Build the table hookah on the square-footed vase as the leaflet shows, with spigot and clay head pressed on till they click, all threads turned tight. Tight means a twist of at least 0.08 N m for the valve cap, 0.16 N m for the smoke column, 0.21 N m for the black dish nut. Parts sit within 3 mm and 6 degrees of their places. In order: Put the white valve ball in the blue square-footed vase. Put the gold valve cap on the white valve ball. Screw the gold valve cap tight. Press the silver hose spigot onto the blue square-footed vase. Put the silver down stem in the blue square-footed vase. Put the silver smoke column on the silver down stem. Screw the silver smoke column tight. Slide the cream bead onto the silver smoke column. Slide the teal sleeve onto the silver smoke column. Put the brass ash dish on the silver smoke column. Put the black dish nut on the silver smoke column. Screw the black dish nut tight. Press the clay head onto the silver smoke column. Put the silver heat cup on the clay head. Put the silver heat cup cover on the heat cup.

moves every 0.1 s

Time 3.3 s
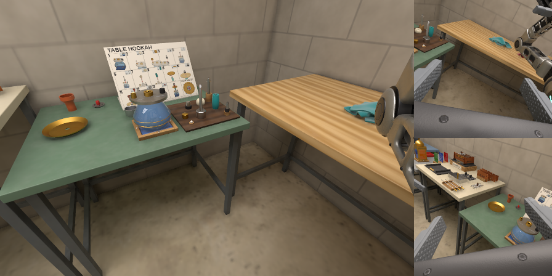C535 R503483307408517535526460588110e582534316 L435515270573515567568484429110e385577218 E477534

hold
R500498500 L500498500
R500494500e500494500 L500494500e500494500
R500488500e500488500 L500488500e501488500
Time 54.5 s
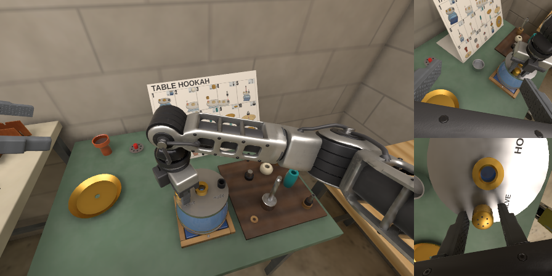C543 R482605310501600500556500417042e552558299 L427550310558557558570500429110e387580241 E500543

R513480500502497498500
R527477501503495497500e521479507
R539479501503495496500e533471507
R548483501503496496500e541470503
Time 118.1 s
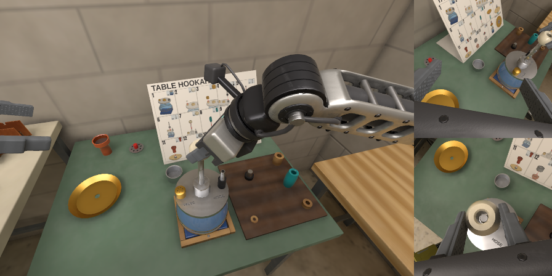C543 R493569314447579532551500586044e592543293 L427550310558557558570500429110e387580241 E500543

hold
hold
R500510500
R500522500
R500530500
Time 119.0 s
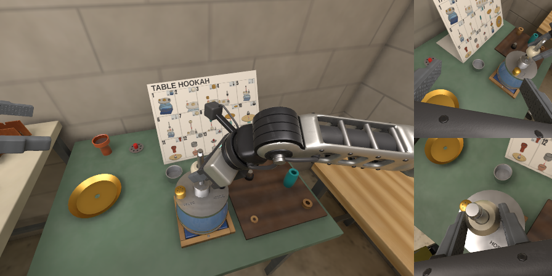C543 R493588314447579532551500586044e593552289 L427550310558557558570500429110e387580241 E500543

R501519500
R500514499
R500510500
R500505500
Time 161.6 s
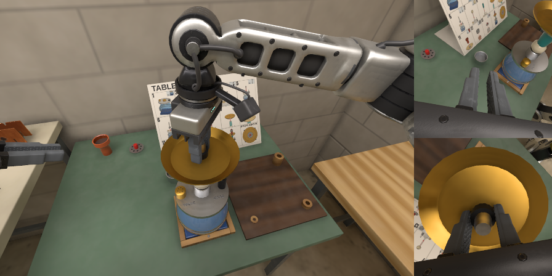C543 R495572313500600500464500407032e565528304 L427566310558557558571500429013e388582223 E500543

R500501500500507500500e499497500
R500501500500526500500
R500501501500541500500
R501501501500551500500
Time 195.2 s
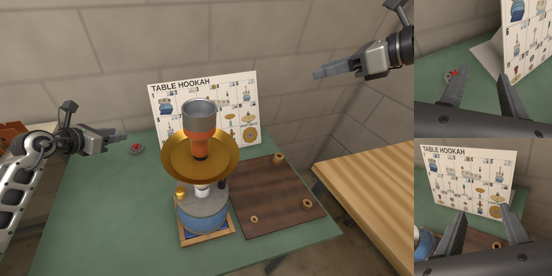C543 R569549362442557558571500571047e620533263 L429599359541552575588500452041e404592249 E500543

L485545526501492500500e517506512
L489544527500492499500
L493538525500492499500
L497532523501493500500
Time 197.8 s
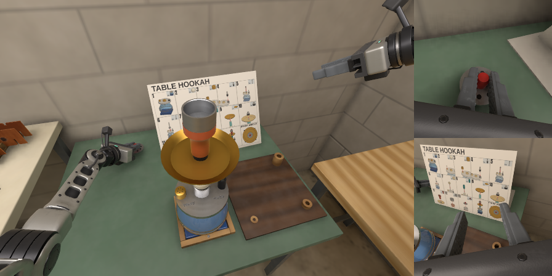C543 R569549362442557558571500571047e620533263 L425637385526550583595500470016e421590271 E500543

L504477497500504500500
L508465493500506500500
L513459488500507500500e489504485
L516454485500507500500e490504485
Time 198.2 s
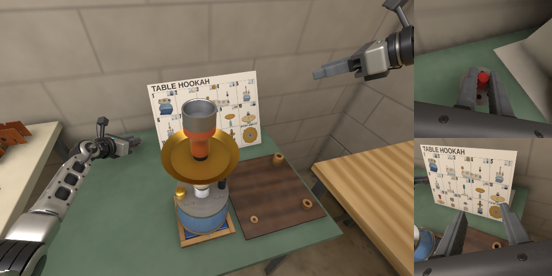C543 R569549362442557558571500571047e620533263 L428624382532550580593500463016e416591266 E500543

L517453483500506499500
L519453482500506499500
L520453481500506500500
L522454480500506500500
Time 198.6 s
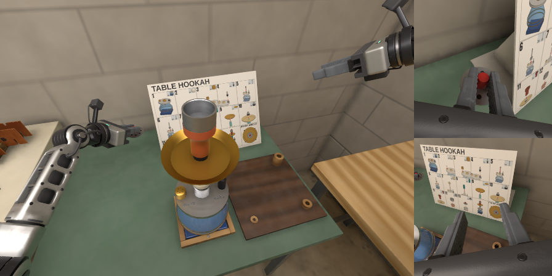C543 R569549362442557558571500571047e620533263 L436604374538550577589500455016e411591261 E500543

L522455480500505499500
L523456479500505499500e497498501
L523456478500505500500
L524456478500506500500
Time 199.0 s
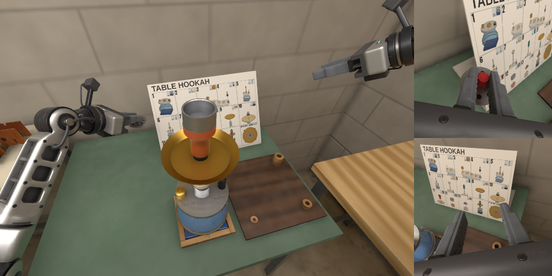C543 R569549362442557558571500571047e620533263 L445585365544550574586500449016e409590261 E500543

L524456477500506500500
L525457476500505499500
L526459475500505499500
L526460475500505500500e504492517
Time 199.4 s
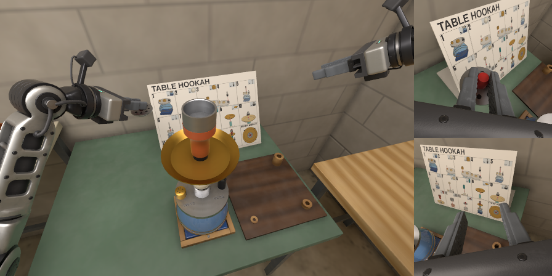C543 R569549362442557558571500571047e620533263 L456567354549550571582500443016e408587266 E500543

L527461474500506500500
L528462473500506500500
L529463472500506500500
L530465471500506500500
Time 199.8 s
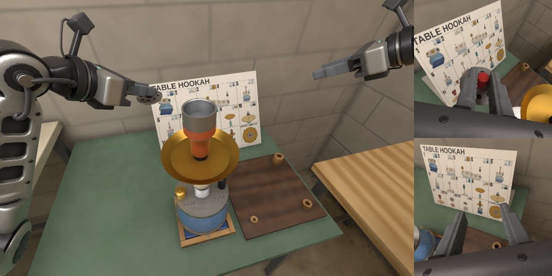C543 R569549362442557558571500571047e620533263 L468550343555550567577500437016e410582275 E500543

L530466471500506500500
L531468469500507499500e519483526
L533471468500507499500e514479525
L534476467500508500500e505474522
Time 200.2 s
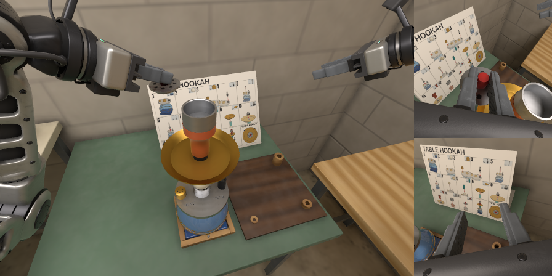C543 R569549362442557558571500571047e620533263 L479538331560550562572500430016e416574286 E500543

L533482467500509500500e499472518
L529492470500510500500e502483512
L525501475500510500500e507497505
L518509483500509499500
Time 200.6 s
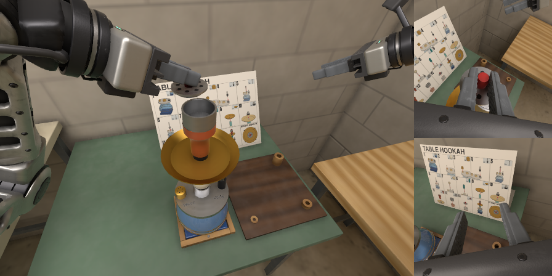C543 R569549362442557558571500571047e620533263 L494532317568550553561501421016e418566291 E500543

L510513490500507499500
L503510496500504500500
hold
L500500500500501500500
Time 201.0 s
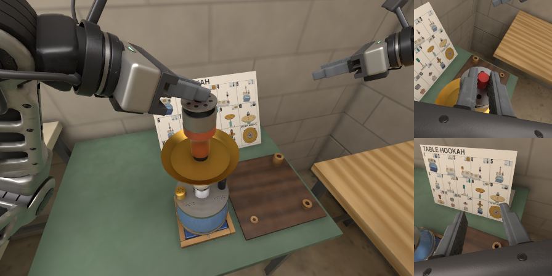C543 R569549362442557558571500571047e620533262 L496536314572550548556500417016e418570289 E500543

hold
hold
hold
L500502500
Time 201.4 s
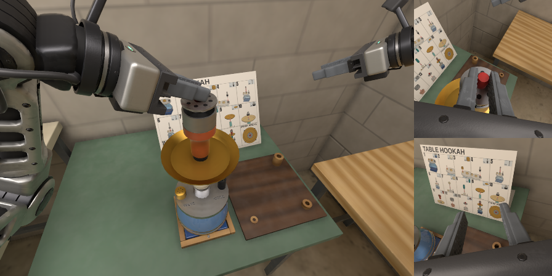C543 R569549362442557558571500571047e620533263 L496536314572550548555500417016e418570289 E500543

L500504500
L500506500
L500506500
L500506500
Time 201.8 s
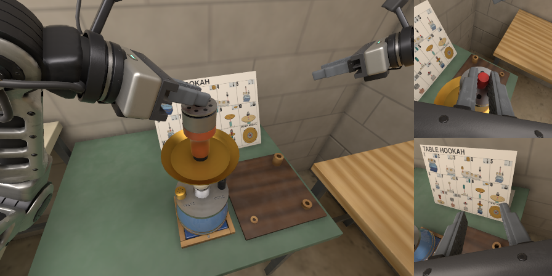C543 R569549362442557558571500571047e620533262 L496539314572550548555500417016e417572287 E500543

L500504500
L500502500
hold
hold
L500501500499500500515
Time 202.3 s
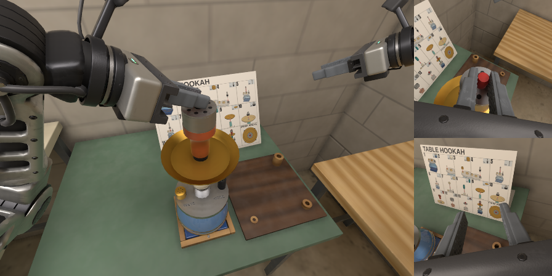C543 R569549362442557558571500571047e620533263 L496539314572550548555500417016e417572287 E500543

hold
L500500500500500500500
hold
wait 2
L491495499
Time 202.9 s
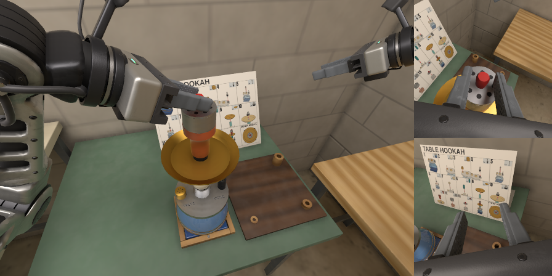C543 R569549362442557558571500571047e620533263 L496540314572550548555500417031e417572287 E500543

L480490500
L469489507
L461492515500499500500e478498489
L456497520499497501500e477501486
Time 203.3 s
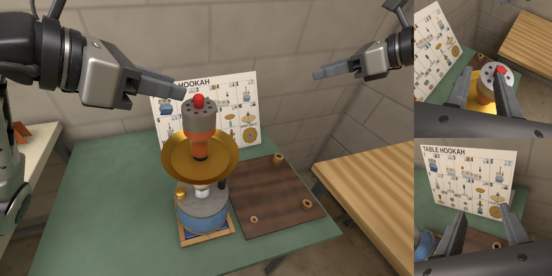C543 R569549362442557558571500571047e620533263 L484535317572550548556500417031e409571284 E500543

L453502522498496502500e476501483
L451506520499495502500e476503479
L450510517499495502500e477506475
L450514513499495502500e479507473
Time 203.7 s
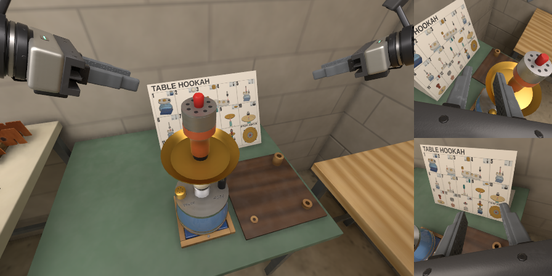C543 R569549362442557558571500571047e620533263 L463537325568552552561500421031e399572275 E500543

L450516508498495502500e481508471
L451517504498495502500
L453517501499495502500
L457516499499495502500
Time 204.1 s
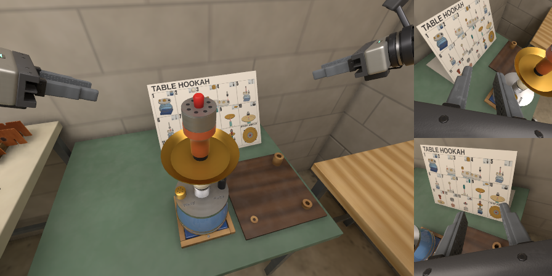C543 R569549362442557558571500571047e620533263 L444544328563555555566500425031e392575262 E500543

L463513498499496502500
L470510499499496501500e497504486
L477507500499497501500
L487504501499498501500
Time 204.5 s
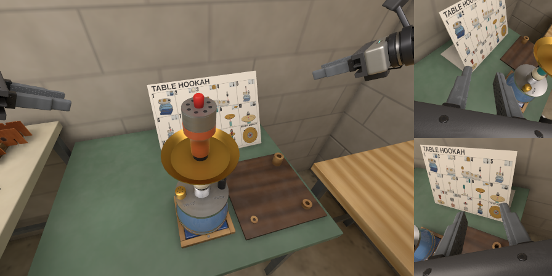C543 R569549362442557558571500571047e620533263 L428549327559557558570500429031e389577255 E500543

hold
L500500500
hold
hold
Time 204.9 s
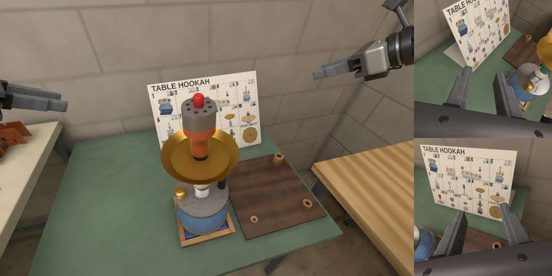C543 R569549362442557558571500571047e620533263 L427549327558557558571500429031e389577255 E500543

hold
hold
hold
hold
